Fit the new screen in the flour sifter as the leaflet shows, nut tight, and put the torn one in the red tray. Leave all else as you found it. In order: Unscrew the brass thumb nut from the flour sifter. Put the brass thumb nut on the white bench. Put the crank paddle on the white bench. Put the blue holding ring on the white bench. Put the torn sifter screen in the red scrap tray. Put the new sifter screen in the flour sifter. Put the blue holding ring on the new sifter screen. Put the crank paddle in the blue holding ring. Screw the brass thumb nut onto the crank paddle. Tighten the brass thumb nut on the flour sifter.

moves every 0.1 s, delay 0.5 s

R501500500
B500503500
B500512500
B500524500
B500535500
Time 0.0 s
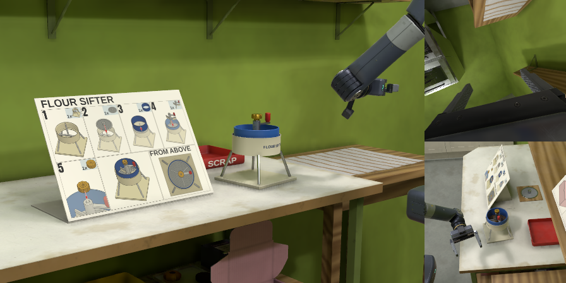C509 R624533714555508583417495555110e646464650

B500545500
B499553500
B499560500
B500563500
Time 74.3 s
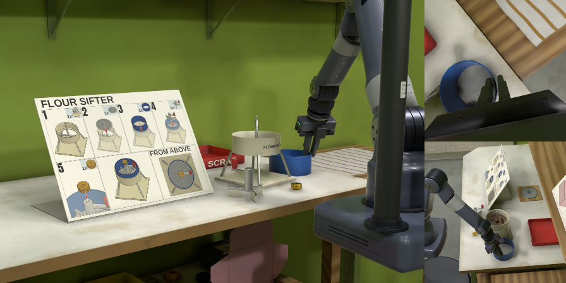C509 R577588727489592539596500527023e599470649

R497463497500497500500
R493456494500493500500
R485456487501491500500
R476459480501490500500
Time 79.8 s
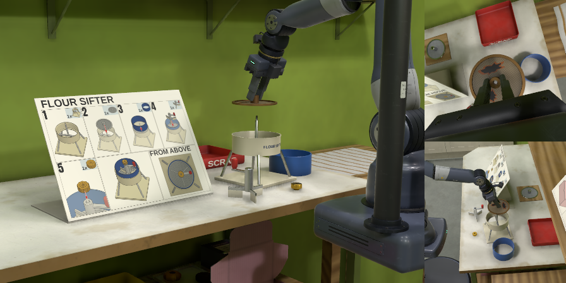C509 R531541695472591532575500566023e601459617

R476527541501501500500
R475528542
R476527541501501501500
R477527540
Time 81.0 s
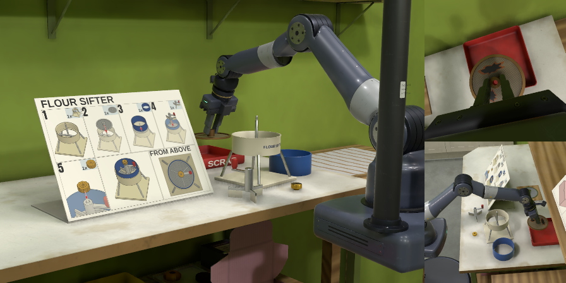C509 R499575747474591533578500562023e565497664

R501498499500501500500
hold
R501498499500500500500
R501500500
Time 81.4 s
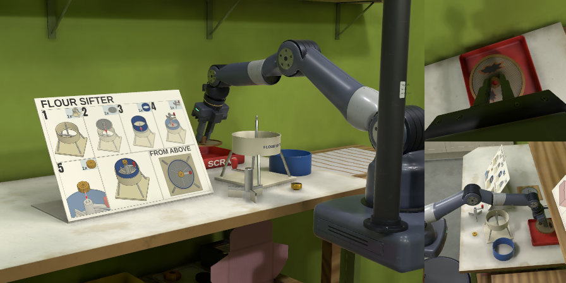C509 R494581756474591533579500562023e561511670

R501508500
R501516500
R501523499
R501525499
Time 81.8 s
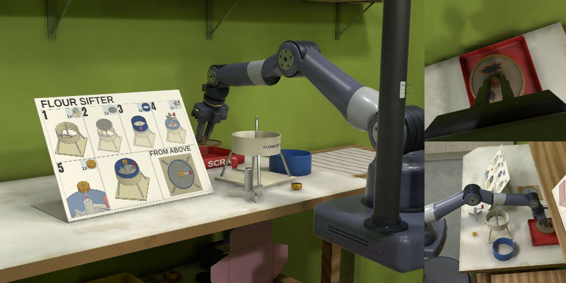C509 R494581756474591533579500561023e560511670

R501521499
R501513500
R501508500
R501506499
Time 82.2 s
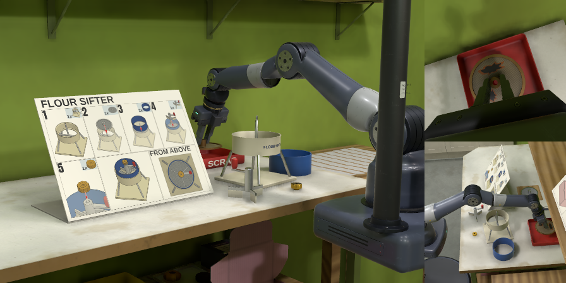C509 R494586756474591533579500561023e560513671

R501502499
hold
hold
hold
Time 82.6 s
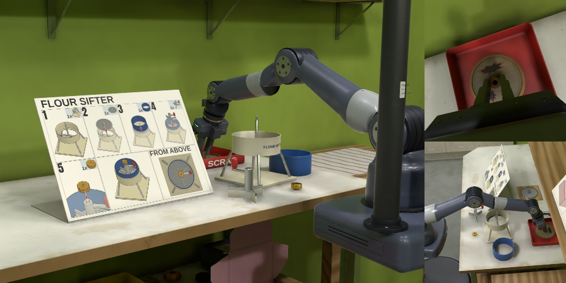C509 R494595756474591533579500561023e559516672

R501499500
R501500500
R501502499
R501502499
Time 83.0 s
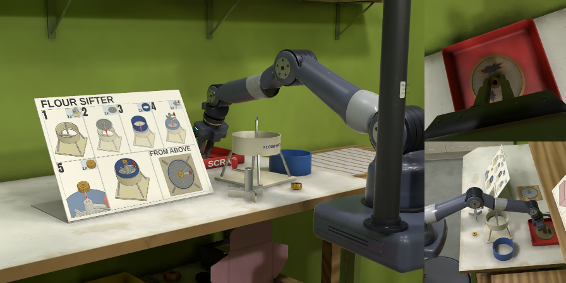C509 R494596756474591533579500561023e559517672

R501499499
hold
hold
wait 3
R501499499500500500517
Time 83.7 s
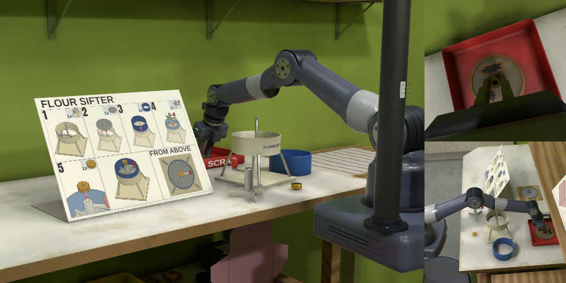C509 R494596756474591533579500561023e559517672

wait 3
R501499500
hold
hold
R501486499
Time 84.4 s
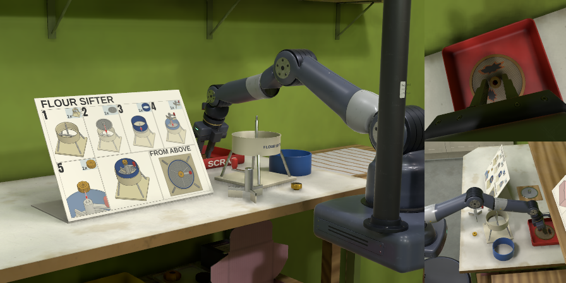C509 R494596756474591533579500561040e559517672

R501473499500499500500
R500464498501496501500
R497464496501492503500
R491468490501488505500
R483475483502484507500
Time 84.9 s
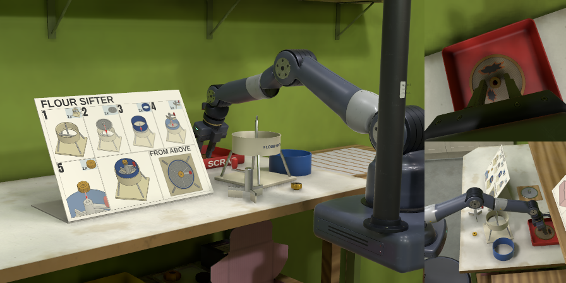C509 R494596756474591533579500561040e559517672

R474487474502482508500
R468496467502482508500
R465502463502482507500
R463503461502482508500
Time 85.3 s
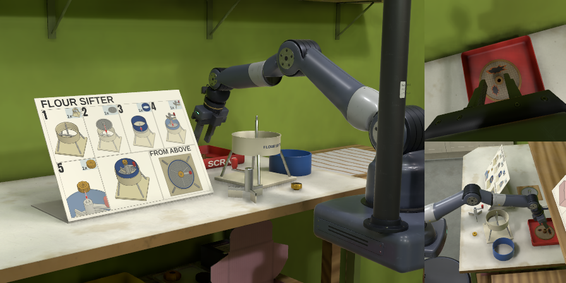C509 R492581755468589532574502568040e561510670

R464505462502483508500
R465505462502483508500
R465504461502482508500
R464504460502482508500
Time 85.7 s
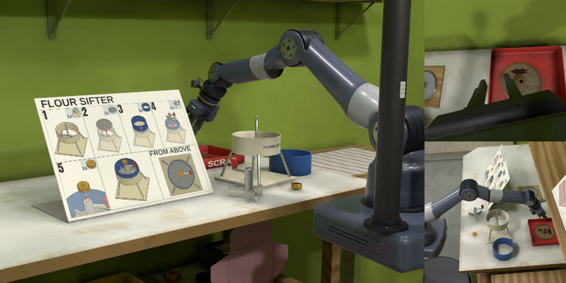C509 R480577743451584524553506585040e561504666

R465504462502482507500
R464504461503482508500
R465504461503482508500
R466504461502482508500
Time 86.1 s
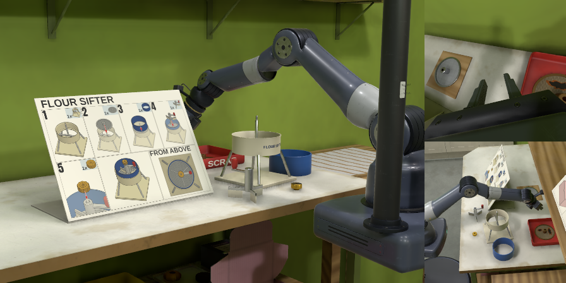C509 R464579726437577513529508596040e557503662

R467504462502483507500
R470503466502485507500
R477502473501488506500
R486501482500492504500
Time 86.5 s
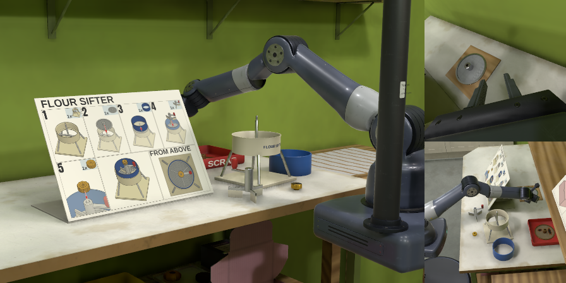C509 R448581709428569497501505600040e551508659

R494499491500496502500
hold
R501499499
hold
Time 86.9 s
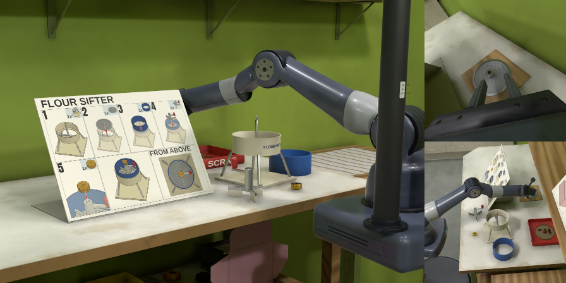C509 R434583694424562481477501597040e544517657

R501499500
hold
R499504499
R493512497
R489518495
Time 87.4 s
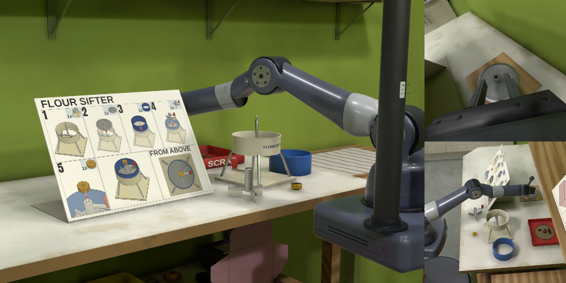C509 R431584690423560477472500596040e541521656

R488518495
R490515496
R492512497
R495507498
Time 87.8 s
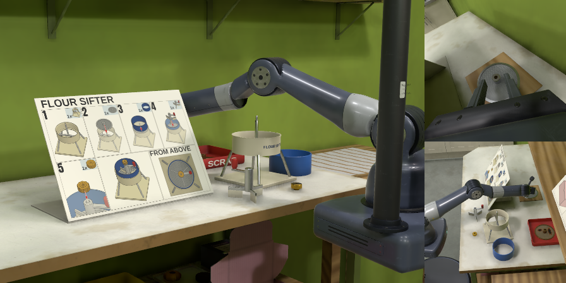C509 R430585690423560477472500596040e541522656

hold
hold
R501498500501500500460
hold
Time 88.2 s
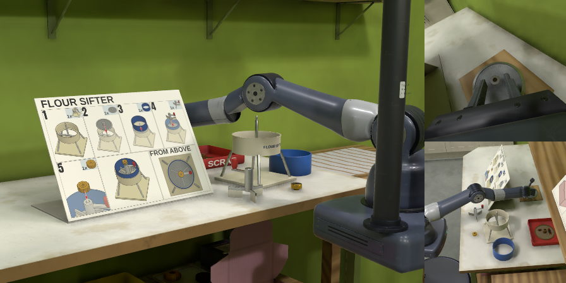C509 R425593688424560477472501596040e537532656

R501499499
hold
hold
hold
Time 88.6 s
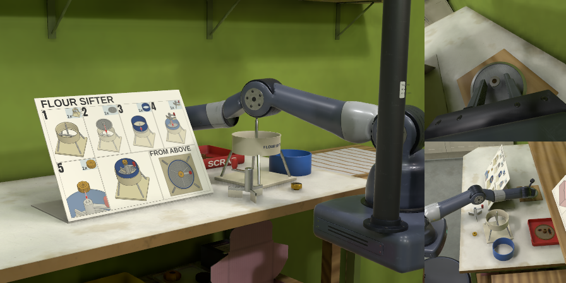C509 R424595688424560478472500596034e537535655

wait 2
R506489502
R511478504
R518470508500500501500
R525471511
R535472517
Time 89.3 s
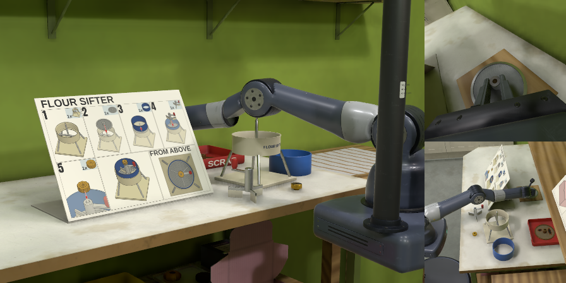C509 R424595688424561478472500596022e537535655

R542472520
R546473522
R545474521
R545474522
